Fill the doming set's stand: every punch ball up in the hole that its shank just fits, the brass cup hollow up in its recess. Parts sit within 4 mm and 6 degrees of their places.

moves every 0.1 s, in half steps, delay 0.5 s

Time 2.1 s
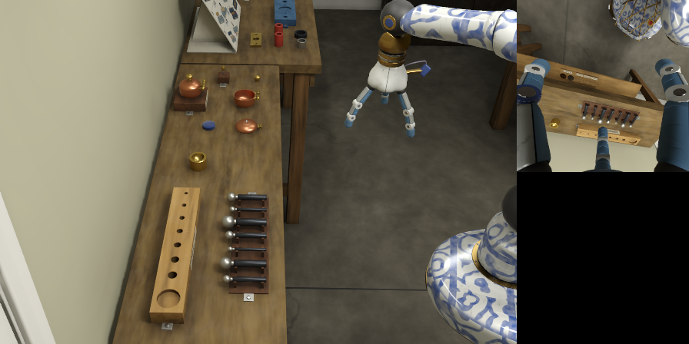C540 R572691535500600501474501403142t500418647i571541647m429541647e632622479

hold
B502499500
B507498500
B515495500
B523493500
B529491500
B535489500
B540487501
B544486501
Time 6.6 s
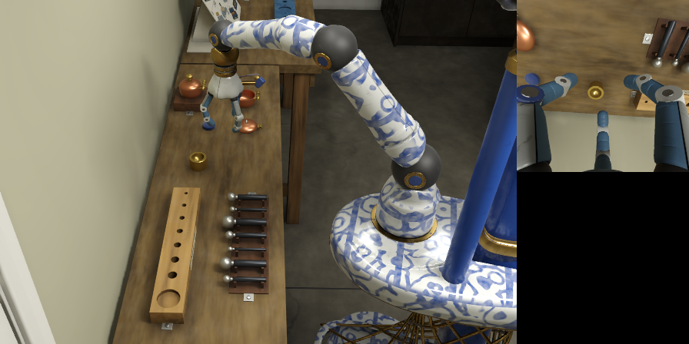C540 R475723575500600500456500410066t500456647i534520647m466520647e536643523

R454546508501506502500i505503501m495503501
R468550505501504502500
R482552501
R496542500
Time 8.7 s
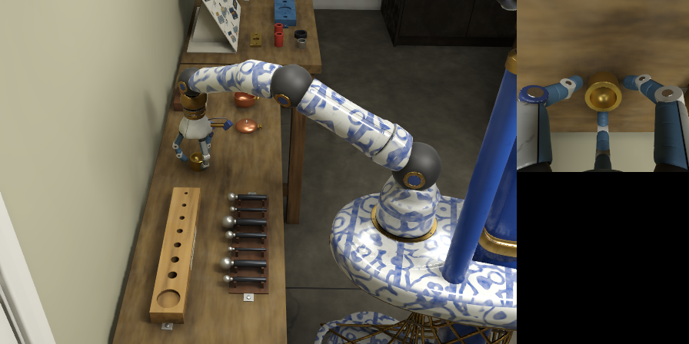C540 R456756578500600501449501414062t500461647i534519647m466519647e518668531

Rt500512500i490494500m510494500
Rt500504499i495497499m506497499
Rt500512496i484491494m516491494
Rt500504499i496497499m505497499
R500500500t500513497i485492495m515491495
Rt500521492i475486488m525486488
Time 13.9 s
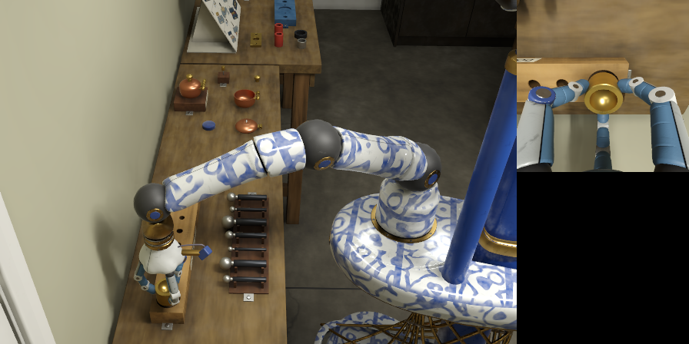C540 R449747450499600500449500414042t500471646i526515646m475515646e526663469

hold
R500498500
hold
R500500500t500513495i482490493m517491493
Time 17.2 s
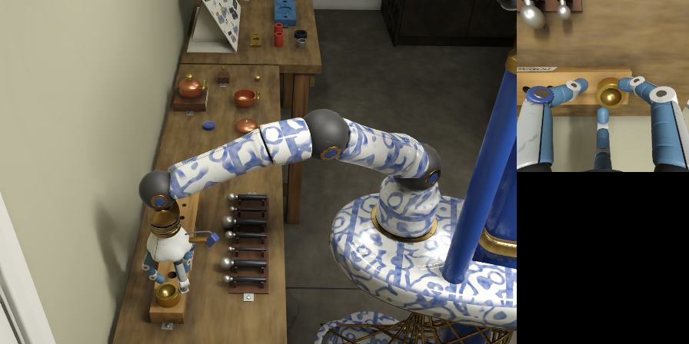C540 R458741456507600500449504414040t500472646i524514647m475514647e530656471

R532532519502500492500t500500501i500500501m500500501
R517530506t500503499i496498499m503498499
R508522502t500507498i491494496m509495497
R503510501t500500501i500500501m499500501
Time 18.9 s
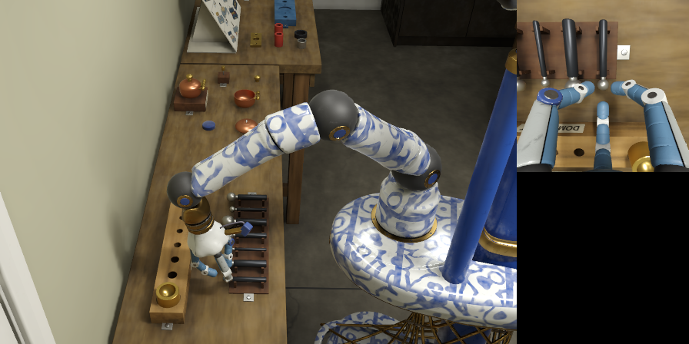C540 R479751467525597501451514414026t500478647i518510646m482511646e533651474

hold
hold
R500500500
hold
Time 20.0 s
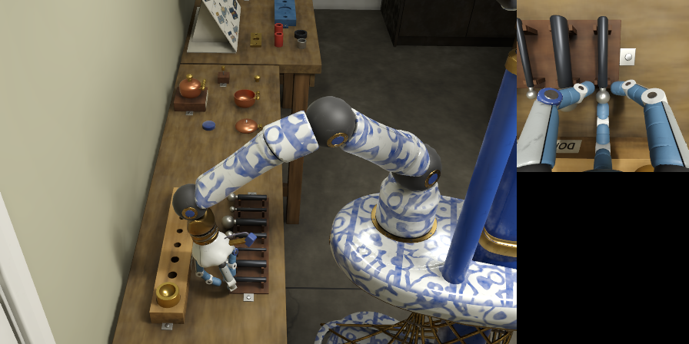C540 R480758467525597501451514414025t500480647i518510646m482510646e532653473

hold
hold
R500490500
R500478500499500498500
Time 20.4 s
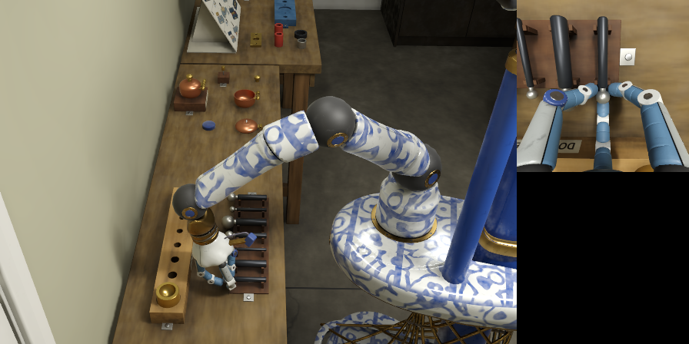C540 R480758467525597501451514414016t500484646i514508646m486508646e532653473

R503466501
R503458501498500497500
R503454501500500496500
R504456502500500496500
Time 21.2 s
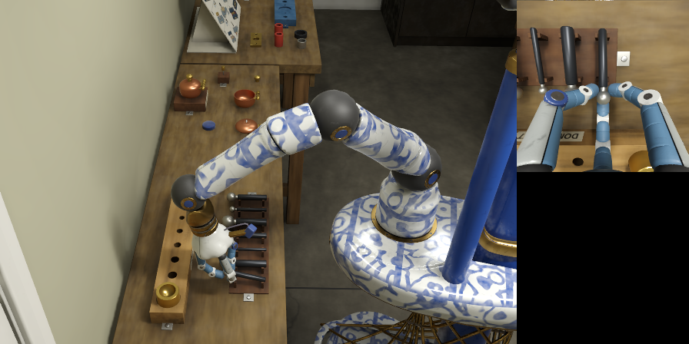C540 R481750467527596500451514414014t500485646i514508646m488507646e534649475

R525490499
R517494502
R507496500
hold
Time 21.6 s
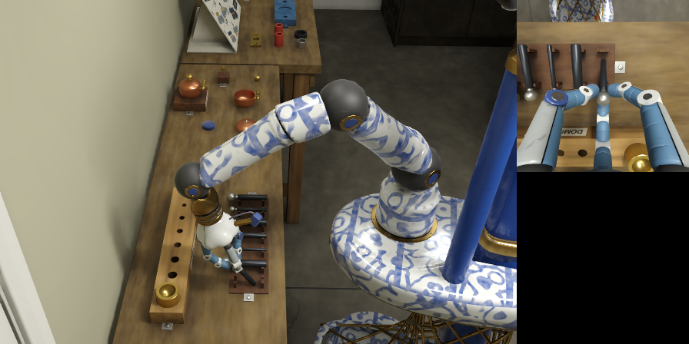C540 R486743467529596500451515414013t500486646i513508646m488507646e539644476

R502500499
hold
Rt500502499i497498499m503498499
R500500500t500506498i493496497m506496497
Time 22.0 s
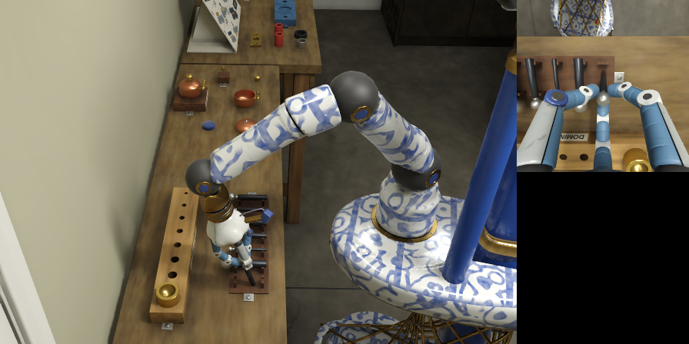C540 R490742467529596500451515414013t500486646i513508646m488507646e542641477

R500502500m507496497
R500504500t500506498i494496497
Ri494496497m506497497
R501502502
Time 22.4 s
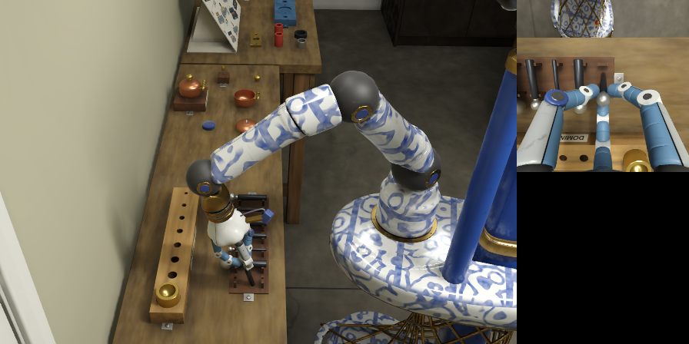C540 R490742467529596500451515414013t500486646i513508646m488507646e542641477

hold
R500490500500500504500
R497474499501500509500e523484500
R497452499501500513500e536474507
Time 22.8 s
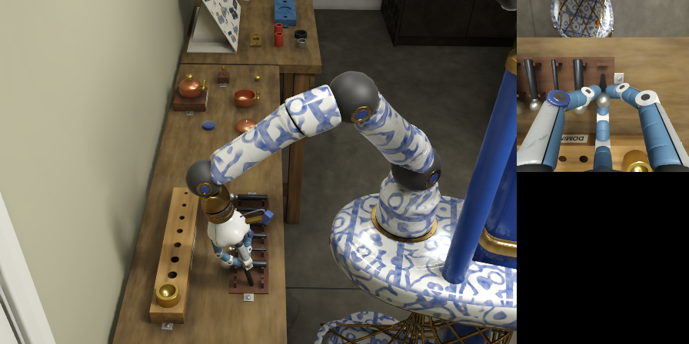C540 R490743467529596500451515414007t500489645i510506645m490506645e542642477

R493438504500500516500e544466516
R484436523499500519500e540466525
R473442546499500519500
R464460570499500514500
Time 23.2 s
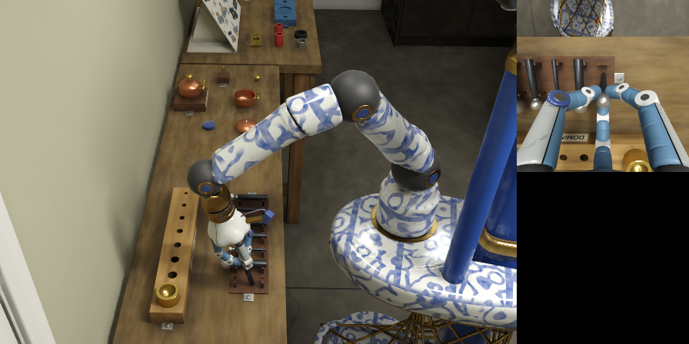C540 R490741467526597500451514414007t500489645i510506645m490506645e544640477

R458476587502500511500
R452486595501500509500
R453486597501500509500
R453488597501500509500
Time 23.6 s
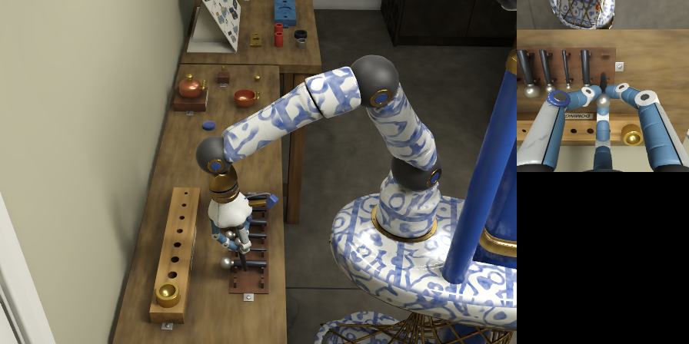C540 R487728472513599500449507414007t500489645i510506645m490506645e552633482

R452488595501500509500
R447488589501500509500
R440490579500500507500
R435496554500500504500e448534510
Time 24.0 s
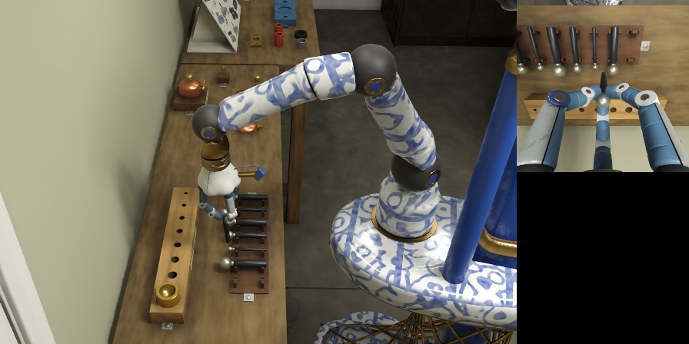C540 R477724491506600500449503414007t500489645i510506645m490506645e550633488

R431500529
R440502508
R450502501
R465502500499500503500
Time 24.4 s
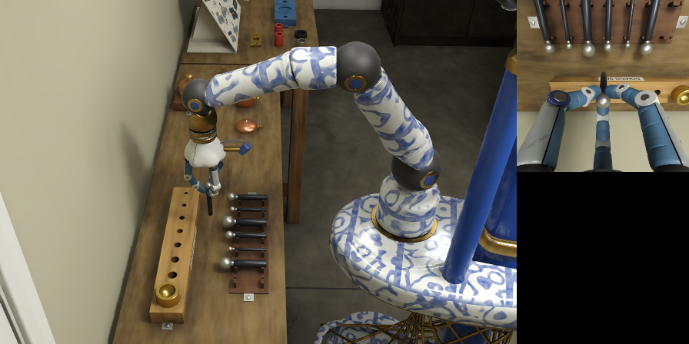C540 R466722510501600500449501414007t500489645i510506645m490506645e542636494

R477500500
R489498502
Rt500504498i495498498
hold
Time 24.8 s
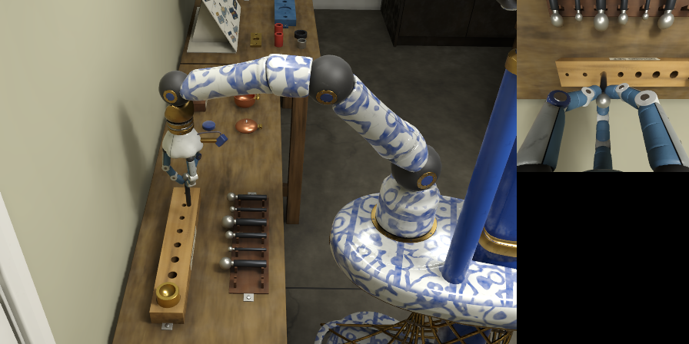C540 R454722514501600501449501414007t500489645i510506645m490506645e531645495

R502500499
hold
hold
R500498500
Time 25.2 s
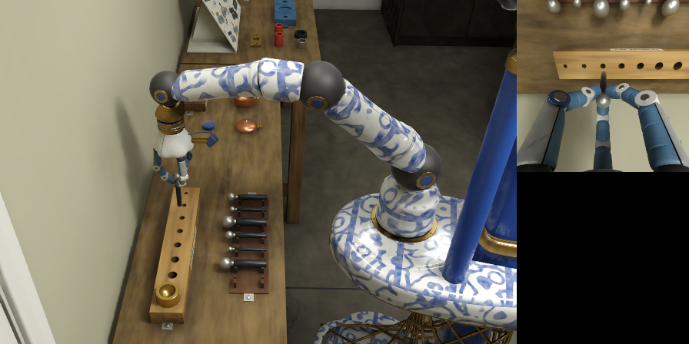C540 R450722514500600500449500414007t500489645i510506645m490506645e529647496

hold
R500500500
R503510501
R503522501
R503532501
R505538501
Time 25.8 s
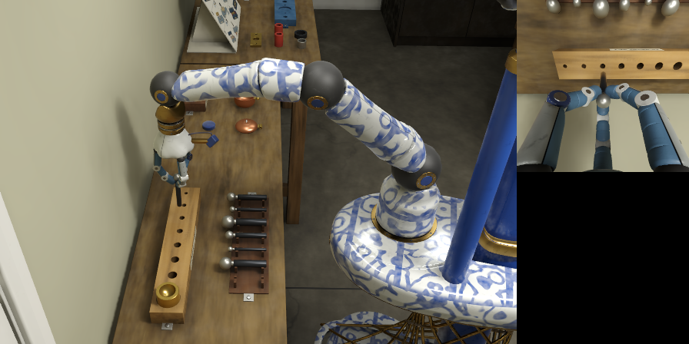C540 R450722514500600500449500414007t500489645i510506645m490506645e529647496

R503534501
R502526499
R500518500
R502514499
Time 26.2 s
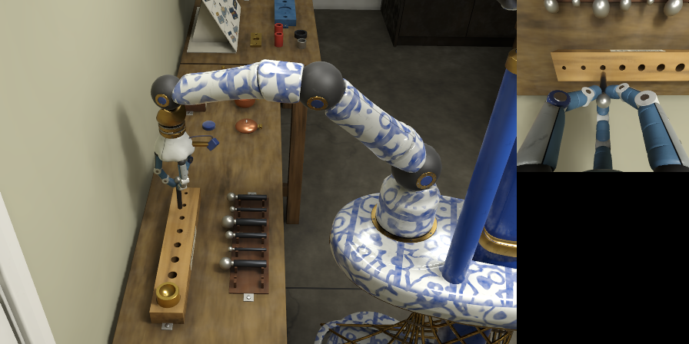C540 R451727514500600500449500414007t500489645i510506645m490506645e529647496

R500512500
R500512500
hold
hold
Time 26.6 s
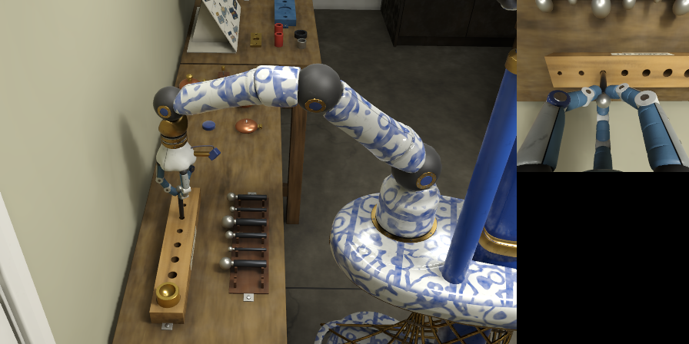C540 R451733514500600500449500414007t500489645i510506645m490506645e528648495

hold
hold
R500506500
R500516500502500499500
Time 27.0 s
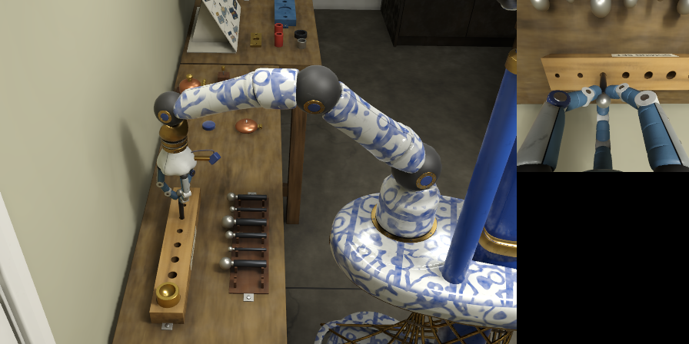C540 R451735514500600500449500414007t500489645i510506645m490506645e527649495

R500522500
R500522500
R500518500
R500514500
hold
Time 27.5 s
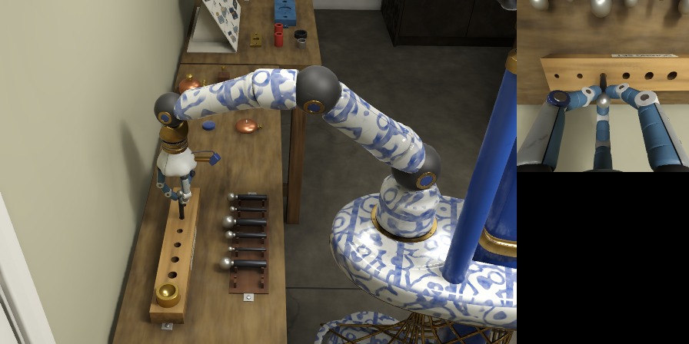C540 R451737514500600501449501414007t500489645i510506645m490506645e527650495

Ri494497497m504497498
hold
hold
R500500500499500498500t500502499i497499499m502499499
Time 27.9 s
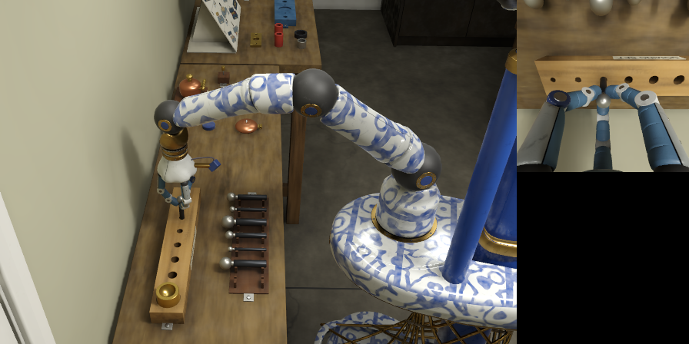C540 R451741514500600501449501414007t500489645i510506645m490506645e526651495

Rt500501500i501500500m501500500
Rt500499500m499501500
Rt500498500i502501500m499501500
Rt500497500i502501500m498501500
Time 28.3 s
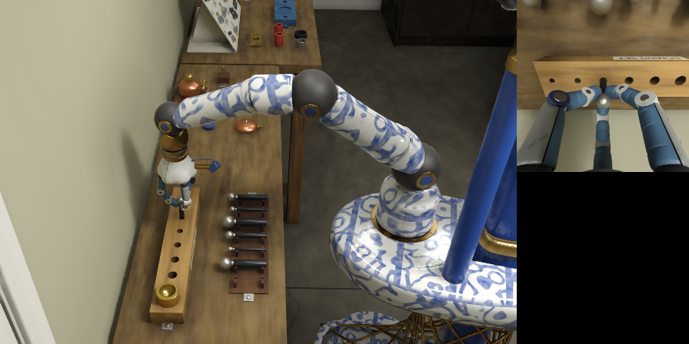C540 R451741514500600501449501414006t500489645i510506645m490506645e526651495

Rt500497500i503501500m497501500
Rt500493501i505503501m493504501
Rt500493501i505503501
Ri505502501
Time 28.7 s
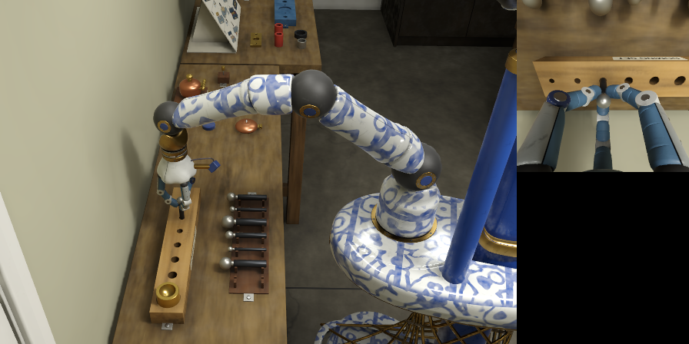C540 R451741514501600501449501414009t500488645i511507645m489506645e525651495

Ri503501501
Rt500499500
Rt500499500
hold
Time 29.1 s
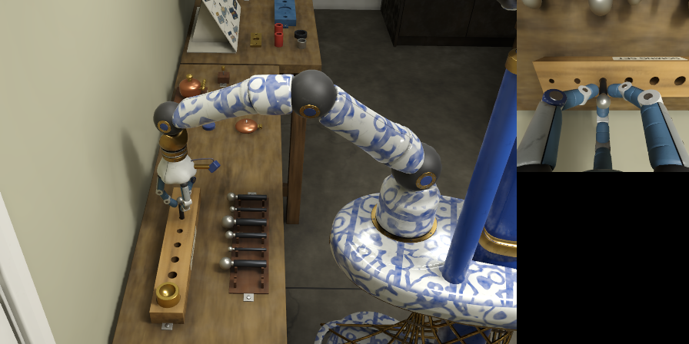C540 R451741514501600501449501414020t500482646i515509646m484509646e525651495

hold
R500486500t500498500i502501500m498501500
R500470500
R512450500e519480493
R528444500
R557462495
R583492491501500495500
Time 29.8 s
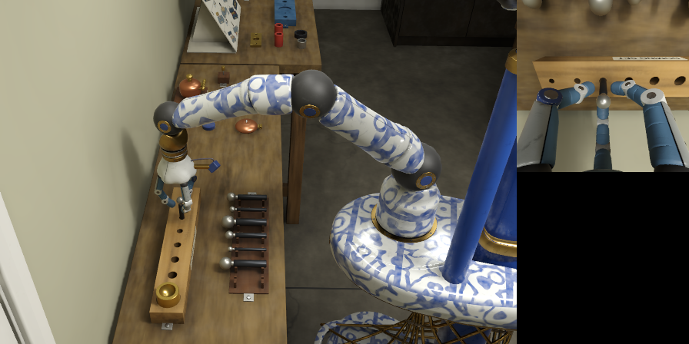C540 R451741514501600501449501414026t500479646i518510647m482511646e525651495

R585524476504500484500
R572548460507502473500
R556560453510502469500
R547560454509500472500
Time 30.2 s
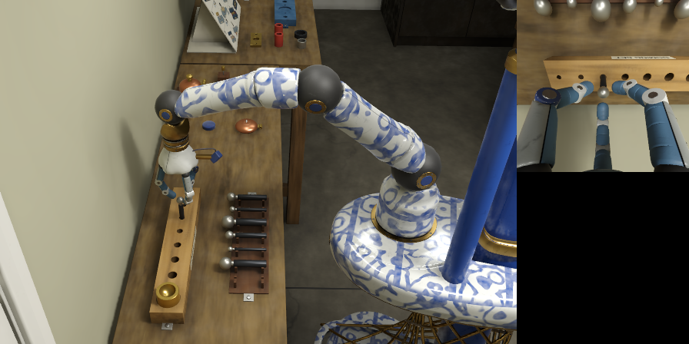C540 R455731514500600501449501414030t500477646i520511647m480512646e532644494

R536554470504500479500
R524548486502500487500e482524481
R514538496
R508524498
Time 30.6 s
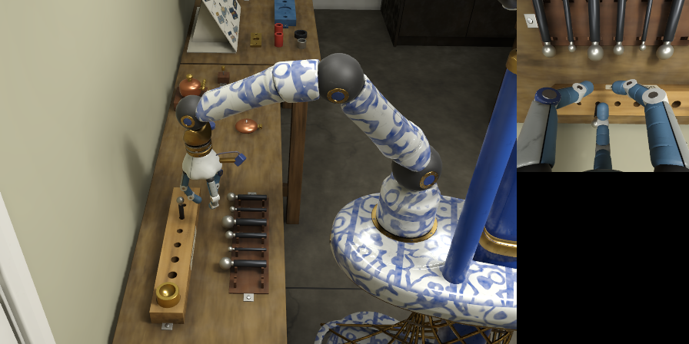C540 R471737508513599504449510415030t500477646i520511647m480512646e535643489

R504510500
R501504502
hold
hold
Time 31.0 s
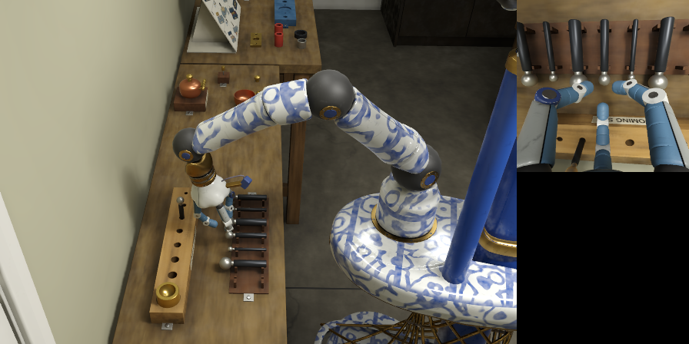C540 R478748502526596507451519415030t500477646i520511647m480512646e532647485

hold
R503510501
R504522500
R507528500
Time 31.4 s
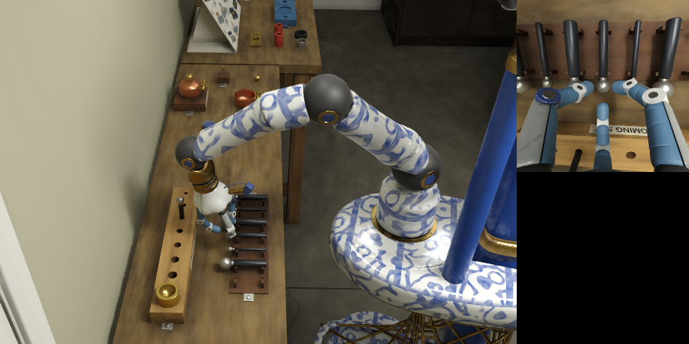C540 R479751502526596507451519415030t500477646i520511647m480512646e531648485

R505528501
R505524501
R505518501
R504510502
hold
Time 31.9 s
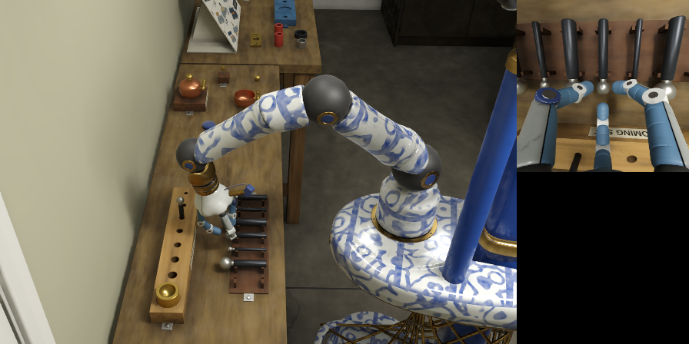C540 R480754502526596507451519415030t500477646i520511647m480512646e530649484

R500500500
hold
Rt500502500i497499500m502499500
Rt500504500i495497500m504498500
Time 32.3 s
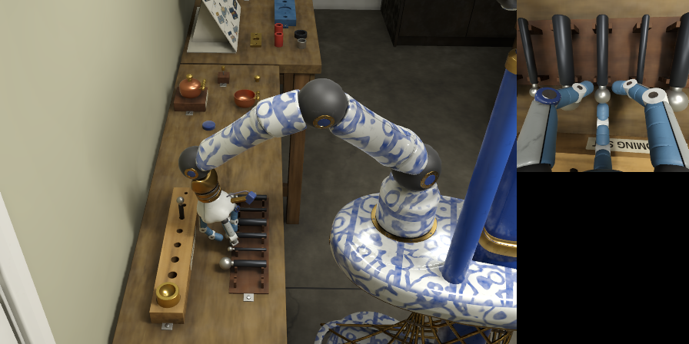C540 R481758503526596507451519415030t500477646i520511647m480512646e529650484

Rt500504500
Rt500504500i495497500m504498500
Rt500504500m504498500
Rt500502499i497498498m502499499
Rt500502499i496498498m502499499
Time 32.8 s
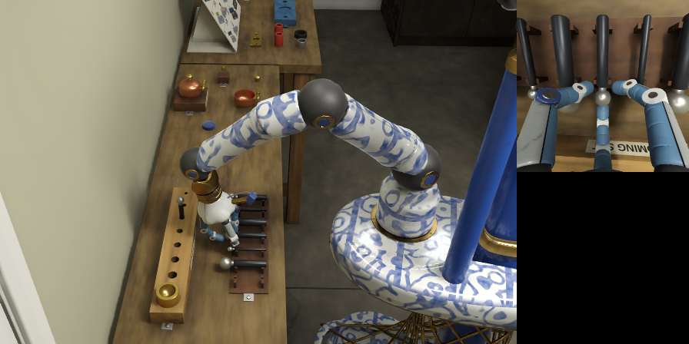C540 R481759503526596507451519415027t500478646i518511647m481511646e529650484

Rt500502499i496497498m502498499
Ri497498499
hold
hold
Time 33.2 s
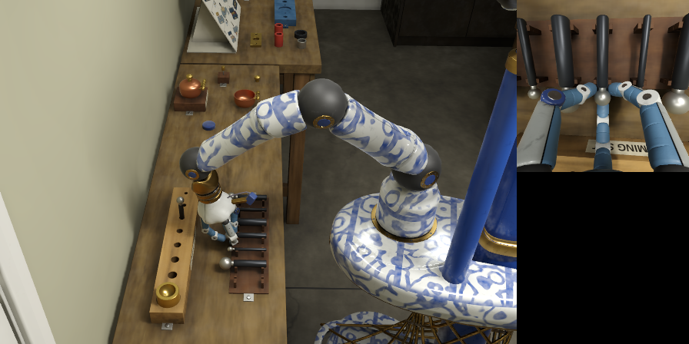C540 R481759503526596507451519415018t500483646i514508647m485509646e529650484

R500488500
R500478500
R501466502496500498500
R501456502494502497500
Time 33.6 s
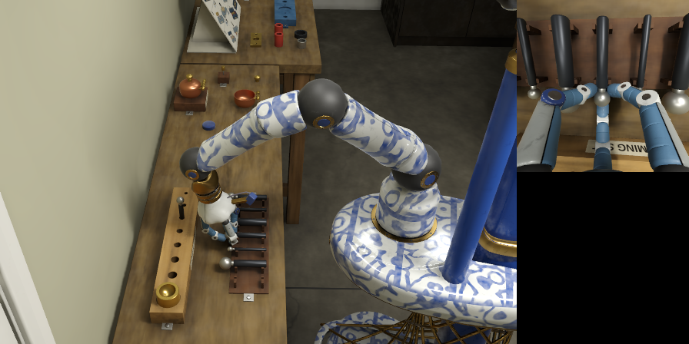C540 R481759503526596507451519415017t500483646i513508646m485508646e529650484

R501454502493502495500
R504454500493500495500
R519462501494500497500t500502499i499498499
R533468501
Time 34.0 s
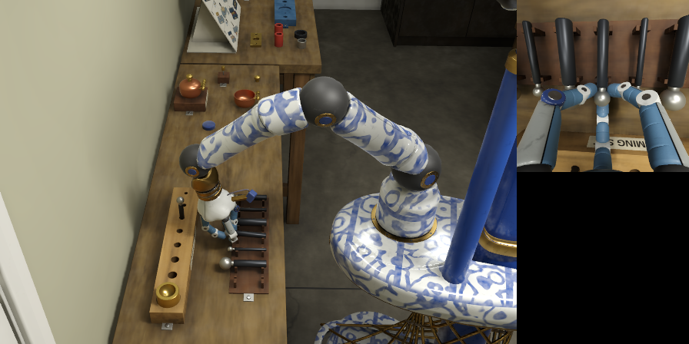C540 R481755503526596506451519415016t500483646i513508646m486508646e531648485

R539476500e531474498
R534482499
R525490499
R517494502i500499500
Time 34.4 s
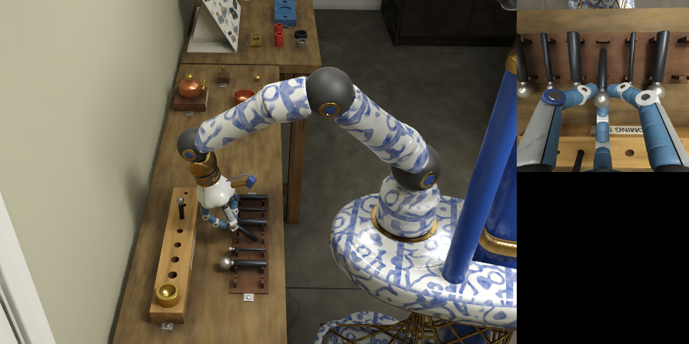C540 R482746503528596501451515414014t500484646i512507646m487507646e534644488

hold
R502498499
Rt500501500
Ri499500500
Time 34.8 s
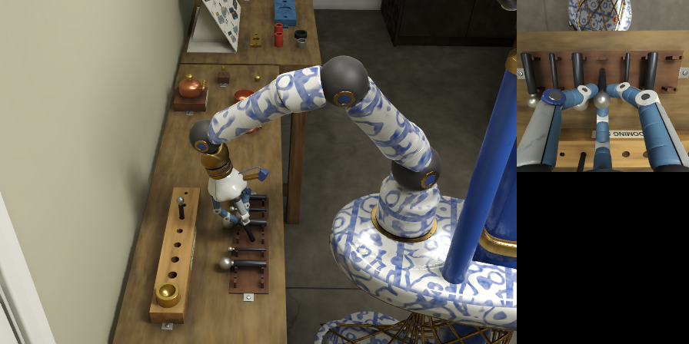C540 R490742503528596500451515414014t500484645i512506646m487507645e540639488

Rt500502500i497499499m503499499
Rt500505498i493497497m507496497
R501502502t500506497i493496496m507496496
Rt500506497i493496496m507495496
R502502499
